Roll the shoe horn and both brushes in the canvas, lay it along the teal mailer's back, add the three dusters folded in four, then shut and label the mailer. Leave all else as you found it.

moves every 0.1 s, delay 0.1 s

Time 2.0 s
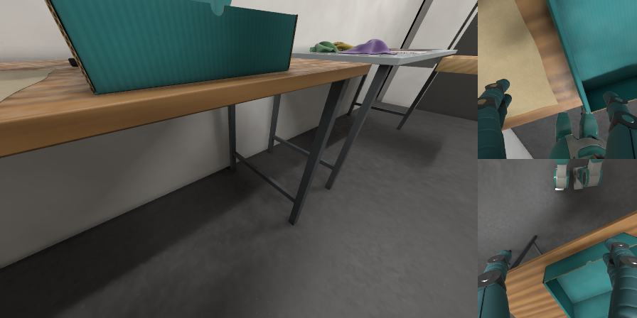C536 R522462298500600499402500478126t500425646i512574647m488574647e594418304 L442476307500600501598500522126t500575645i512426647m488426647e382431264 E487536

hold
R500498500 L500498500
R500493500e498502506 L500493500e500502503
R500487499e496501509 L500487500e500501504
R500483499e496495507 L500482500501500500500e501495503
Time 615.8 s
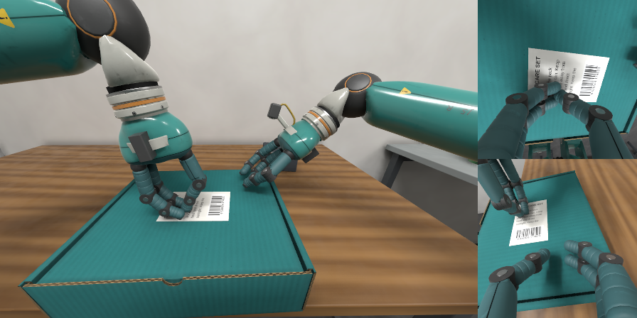C523 R509545320426567497505510599019t500481645i512517647m488517647e595518263 L479545303517598503598483506000t500504644i512497646m488494646e400497273 E500524

L508502500
L508502500
L508502500
L507503500i500501500
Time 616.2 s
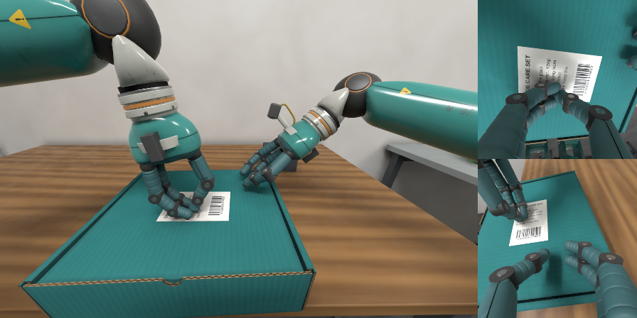C523 R509545320426567497505510599019t500481645i512517647m488517647e596518263 L482545303517598503598483506000t500504644i512497646m488494646e403498275 E500524

L507503500
L508503500i500500499
R500502500m500504501 L508502500
L508502500t500500499i500501500
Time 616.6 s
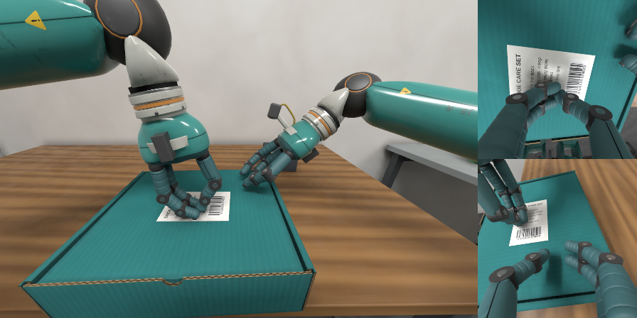C523 R509545320426567497505510599019t500481645i512517647m488518647e596518263 L486545303517598503598482506000t500504644i512496646m488494646e406498276 E500524

L508503500i500501500
L507503501
L507502501t500499500
L508502500
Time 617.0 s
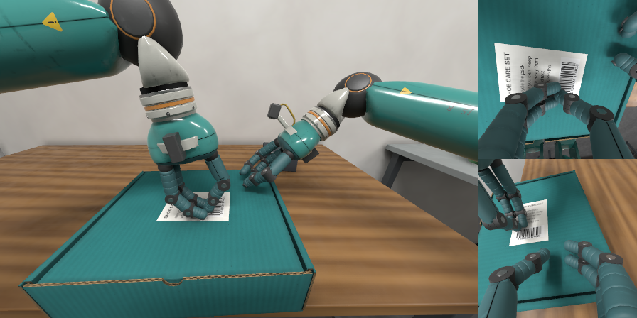C523 R509545320426567497505510599019t500481645i512517647m488518646e596518263 L488545303517598503598482506000t500505644i512497646m488495645e409498278 E500524

L508503500
L508503500
Rm500504502 L508503500
L508503500
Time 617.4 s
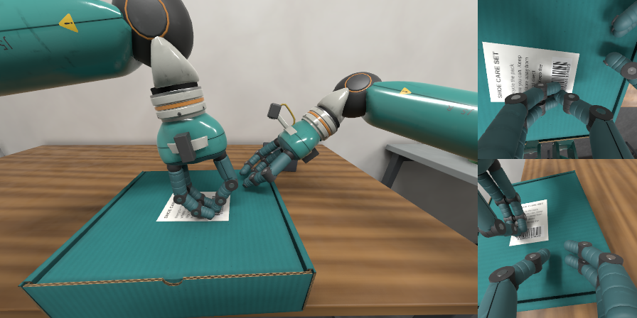C523 R509545320426567497505510599019t500481645i512517647m488518646e596518263 L491545303517598503598482506000t500504644i512496646m488495645e411499278 E500524

L507503500
L507503500
L508503500
L508503500
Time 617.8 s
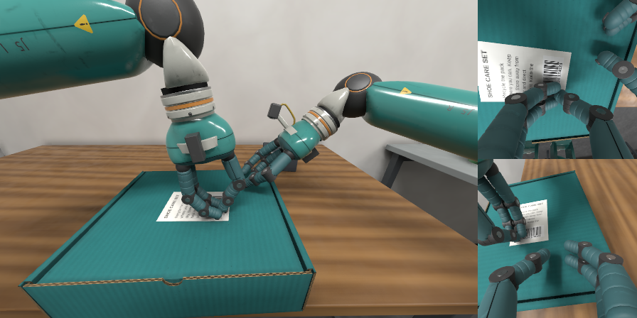C523 R509545320426567497505510599019t500481645i512517647m488518647e596518263 L494545303517598503598482506000t500504644i512496646m488495645e414499280 E500524

L507503500
hold
L502503500
hold
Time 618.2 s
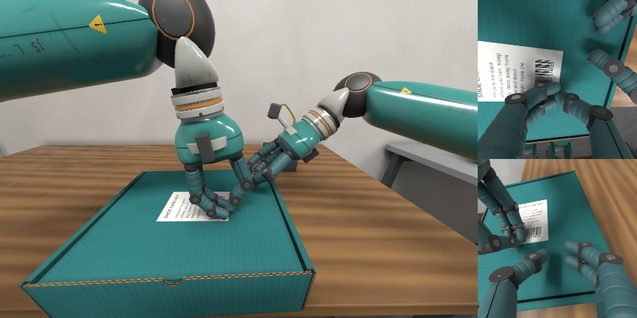C523 R509545320426567497505510599019t500481645i512517647m488518647e596518263 L497545303517598503598482506000t500504644i512496646m488495645e416499280 E500524

hold
R502497500t500492500i500509500m500514500 L500497500t500502500i500497501m500498501
R504492500t500483500i500517500m500525499 L499492499t500515502i500485502m500487502
R507487501t500478500i500522500m500531498 L496489498500502500500t500529502i500473502m500475502
R510485500i500517500m500516499 L493489497500504500500t500525501i500470500m500478500
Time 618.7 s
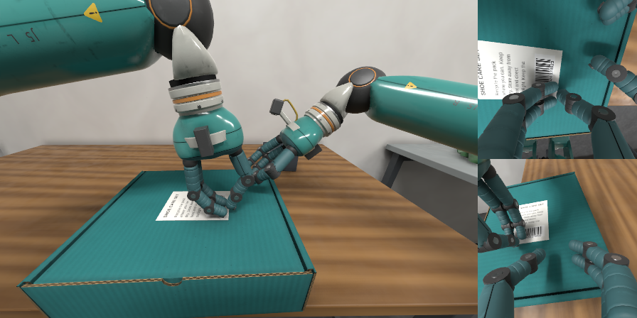C523 R510542320426567497505510599042t500471646i512527647m488533647e596517263 L496543303517598503598482506005t500511645i512490647m488489647e415498280 E500524

R514486498m500504500 L488491495501507501500t500521499m500480499
R518488498 L484493493502510501500t500511499i500488499
R521489497 L479494492502511501500
R521490496m500498500 L475496491501511502500t500502500i500499500
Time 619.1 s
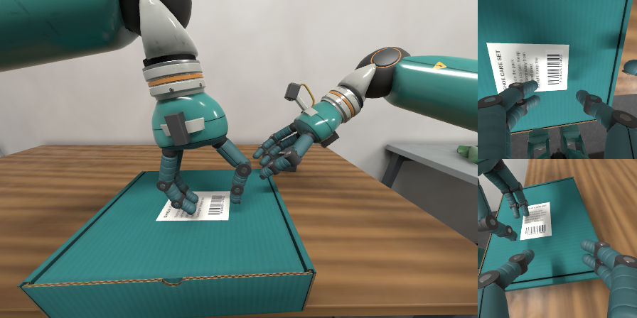C523 R518535319426567497505510599066t500458645i512540647m488542647e602513262 L489539300517599503598484491055t500537645i512464647m488466646e408494278 E500524

R522492495 L472497489501511502500
R524493495 L470497488501511501500m500499500
R525493495 L470498488501511501500
R525493494 L470499488502511502500
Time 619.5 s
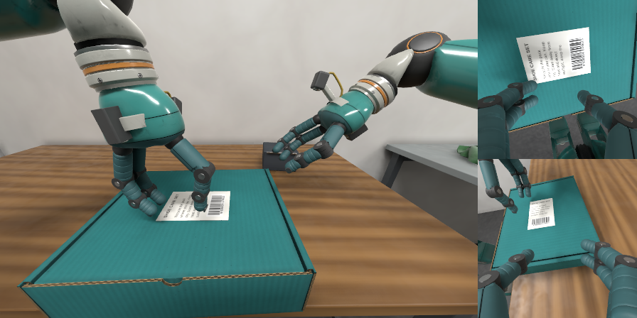C523 R528532317426567497505510599066t500458645i512540647m488541646e609511258 L476537295515599503596486474056t500537645i512464647m488465646e396492273 E500524

R524494494 L471499488502511502500
R525494494 L472500487501511501500
R525493494 L473501487501511501500
R525493494 L474502487501511502500
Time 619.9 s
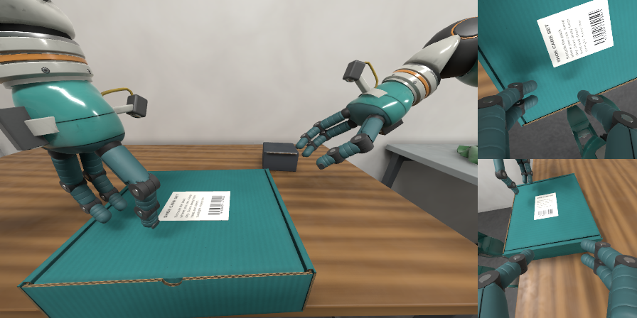C523 R538529314426567497505510599066t500458645i512540647m488541646e614509254 L465537290514599503591489460056t500537645i512464647m488465646e388489266 E500524

R525493493 L474504486501511502500
R526494493 L474505485502511501500
R527494493500500500500 L474506484502511501500
R526494492 L474507484501510502500
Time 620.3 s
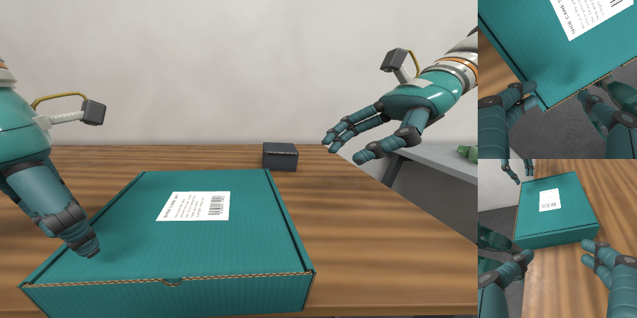C523 R549526311426567497505510599066t500458645i512540647m488541646e621507248 L453539284512599504583492445056t500537645i512464647m488465646e377486256 E500524

R524495493 L477507486501509502500
R521497494 L480506488501508501500
R516498495 L484505490501507501500
R511498496 L489504493501505500500
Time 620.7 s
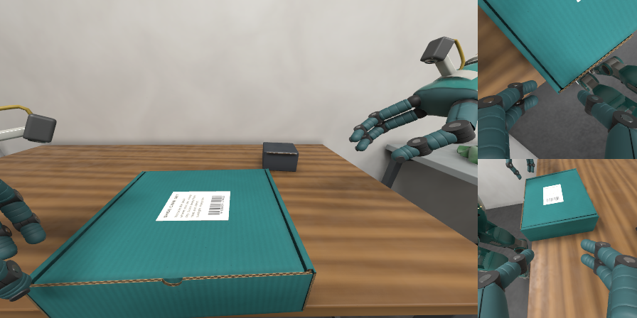C523 R560524307426567497505510599066t500458645i512540647m488541646e626504242 L442542278510599505574496433056t500537645i512464647m488465646e368480244 E500524

R506499498 L495502497500502500500
hold
hold
L500501500
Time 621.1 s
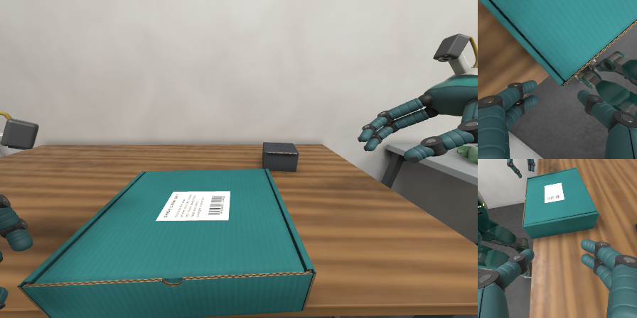C523 R561523307426567497505510599066t500458645i512540647m488541646e627503241 L441542277510599505573496432056t500537645i512464647m488465646e368479242 E500524

hold
L500503500
L500505500
L500507500
L500510500
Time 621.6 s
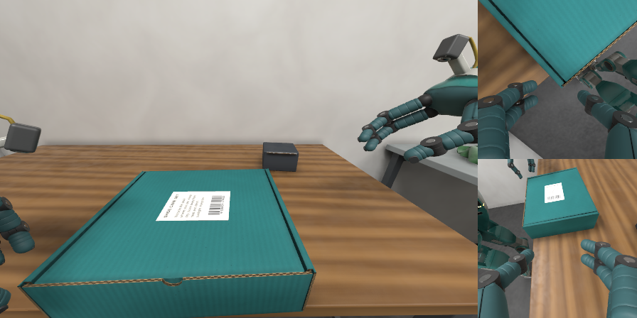C523 R561523307426567497505510599066t500458645i512540647m488541646e627503241 L441544277510599505573496432056t500537645i512464647m488465646e368481242 E500524

L501512500
L501512501
L501511501
L501511501
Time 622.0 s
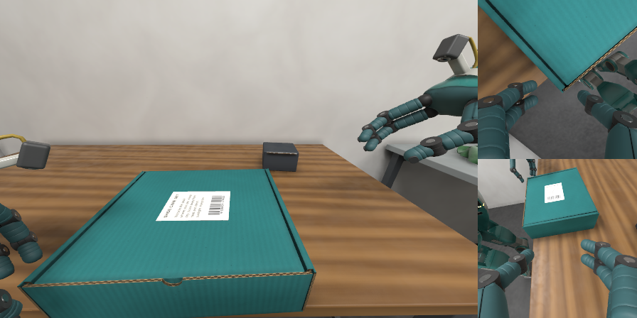C523 R561523307426567497505510599066t500458645i512540647m488541646e627503241 L441549277510599505573496432056t500537645i512464647m488465646e368484242 E500524

L502511502501500500500
L505510503
L507507505
L508505507
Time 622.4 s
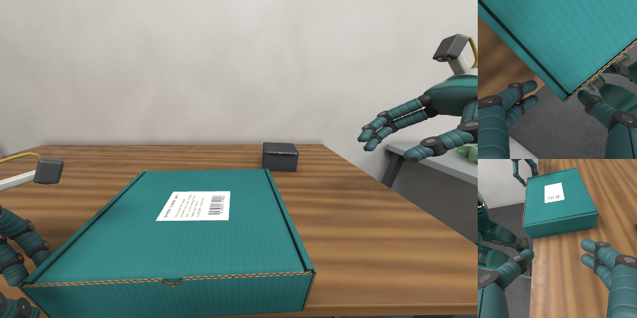C523 R561523307426567497505510599066t500458645i512540647m488541646e627503241 L443553278510599505573496432056t500537645i512464647m488465646e370488244 E500524

L509503507
L510501507
L510500507
L511500507
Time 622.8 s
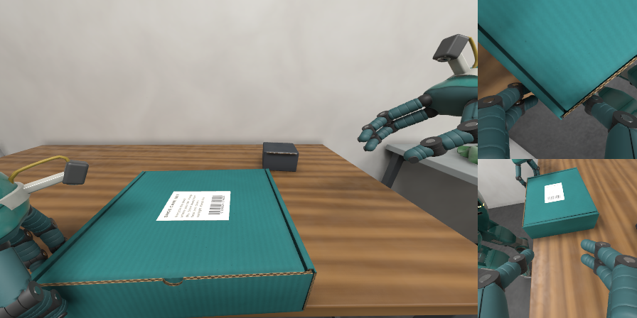C523 R561523307426567497505510599066t500458645i512540647m488541646e627503241 L447554281510599505573496432056t500537645i512464647m488465646e373492248 E500524

L511500508i500501499
L511500509
L511500508i500502499
L511499508
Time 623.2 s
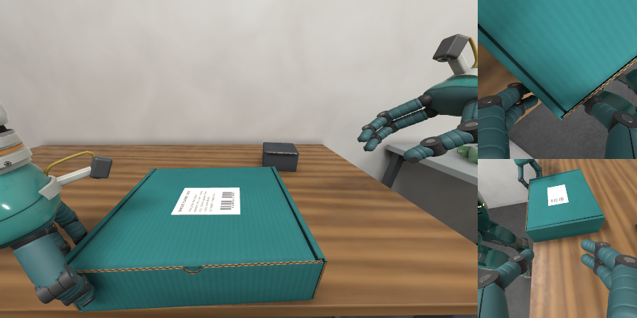C523 R561523307426567497505510599066t500458645i512540647m488541646e627503241 L451554284510599505573496432056t500537645i512464646m488465646e377494253 E500524

L511499508i500502500
L510500507
L510500507t500499500
L511500507
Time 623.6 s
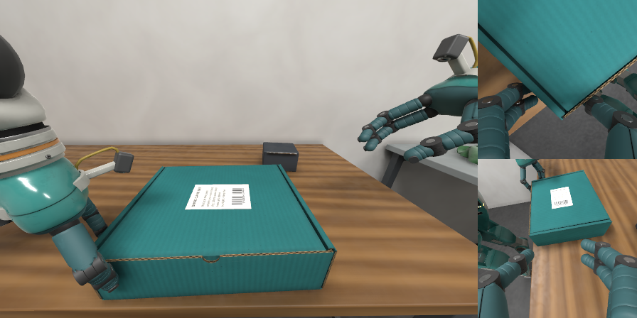C523 R561523307426567497505510599066t500458645i512540647m488541646e627503241 L456554288510599505573496432056t500537645i512464646m488465646e381496257 E500524

L510500508
L510500508
L509500507
L508500506
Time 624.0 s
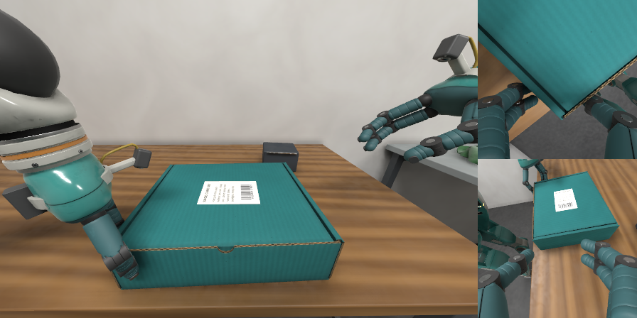C523 R561523307426567497505510599066t500458645i512540647m488541646e627503241 L460554291510599505573496432055t500537645i512464646m488465646e385498261 E500524

L506500504i500502500
L505500503
hold
hold
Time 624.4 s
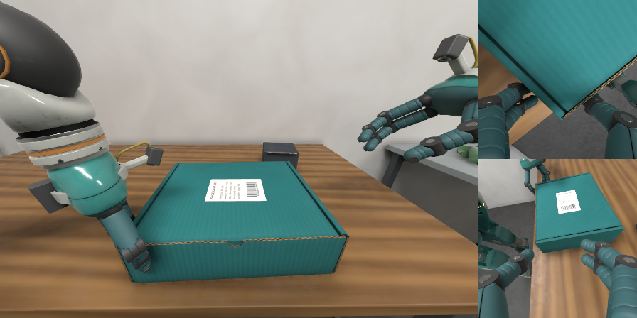C523 R561523307426567497505510599066t500458645i512540647m488541646e627503241 L463554292510599505573496432055t500537645i512464646m488465646e387498263 E500524

Lt500499501i500502501
hold
L499500500t500503500i500498500m500495500
L496499497t500513500i500488500m500488500
L491497493t500514499i500486499
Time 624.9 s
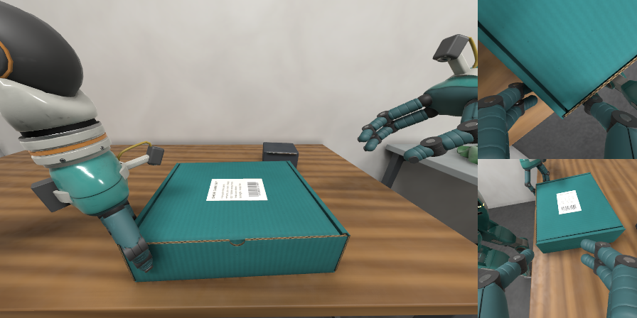C523 R561523307426567497505510599066t500458645i512540647m488541646e627503241 L462554292510599505573496432061t500540646i512462647m488461646e386498262 E500524

L488492491t500509499i500490499
L488486490m500496500
L488476491i500499500
L488469493
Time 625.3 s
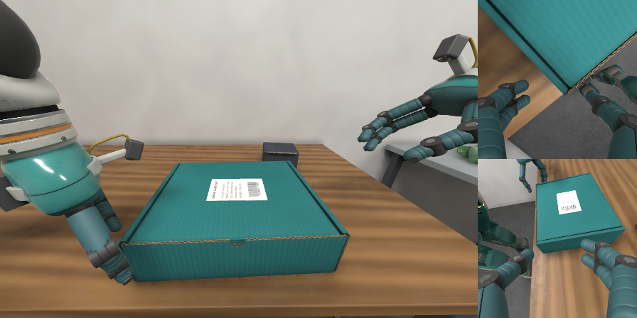C523 R561523307426567497505510599066t500458645i512540647m488541646e627503241 L458549288510599506573496432079t500549645i512452646m488453646e382495259 E500524

L485471496501498499500
L482476499502496497500
L479479502502495496500
L477480504502494497500
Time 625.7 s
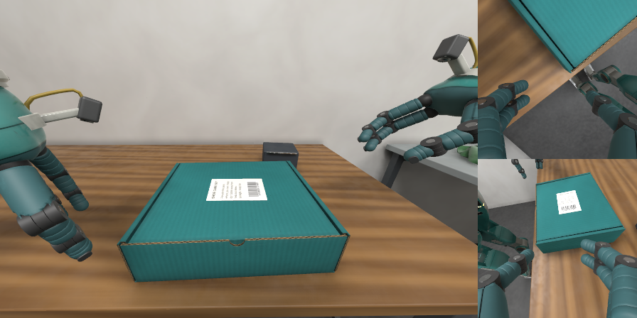C523 R561523307426567497505510599066t500458645i512540647m488541646e627503241 L449536287514599509576495435079t500549645i512452647m488453647e373484251 E500524

L474481507503494497500
L472483509503494496500
L470485512503494496500
L468486514503494497500
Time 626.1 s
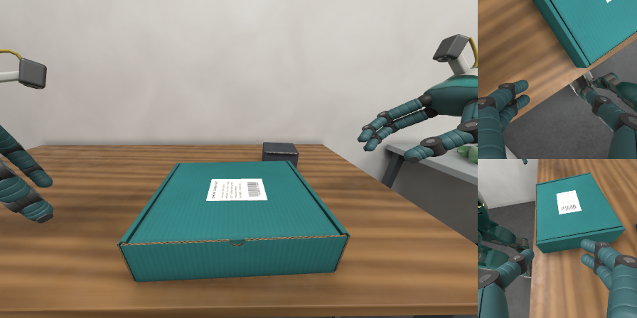C523 R561523307426567497505510599066t500458645i512540647m488541646e627503241 L437528292518597515581494442079t500549645i512452647m488453647e366474239 E500524

L469489516503495497500
L472493516503496498500
L478496513502497498500
L485497509501497499500
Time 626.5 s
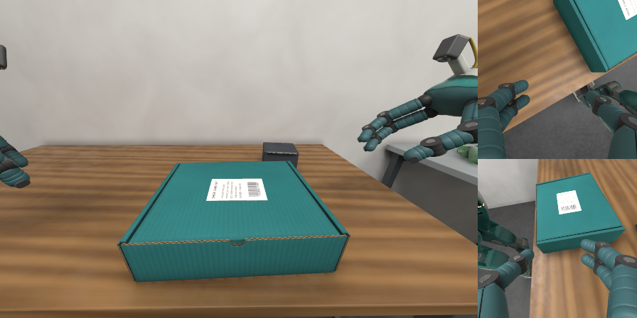C523 R561523307426567497505510599066t500458645i512540647m488541646e627503241 L425524298521596520585492447079t500549645i512452647m488453647e363468231 E500524

L492499505
hold
L500500500
hold
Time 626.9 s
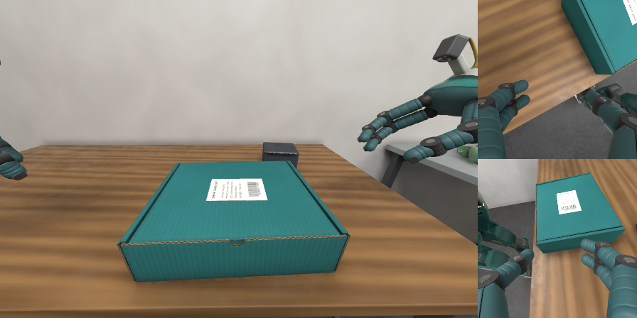C523 R561523307426567497505510599066t500458645i512540647m488541646e627503241 L423524300521596520586492449079t500549645i512452647m488453647e363467230 E500524

hold
hold
hold
hold
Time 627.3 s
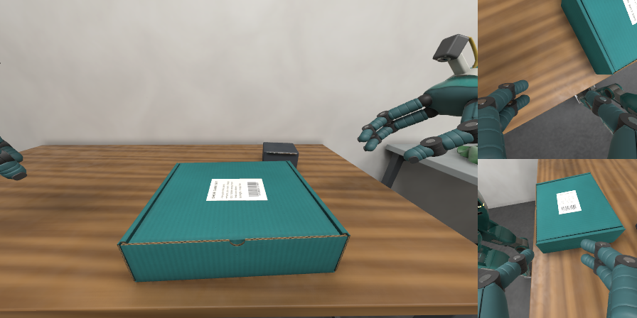C523 R561523307426567497505510599066t500458645i512540647m488541646e627503241 L423524300521596520586493449079t500549645i512452647m488453647e363467230 E500524

hold
hold
hold
hold
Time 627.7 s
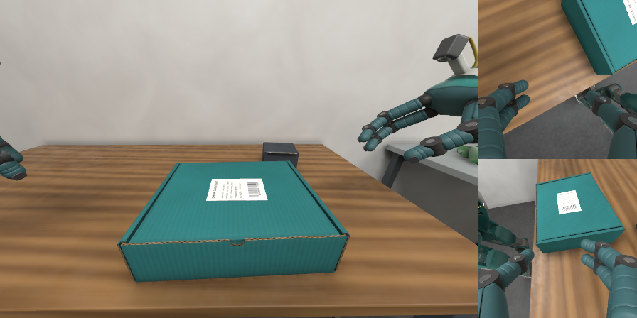C523 R561523307426567497505510599066t500458645i512540647m488541646e627503241 L423524300521596520586493449079t500549645i512452647m488453647e363467230 E500524

done
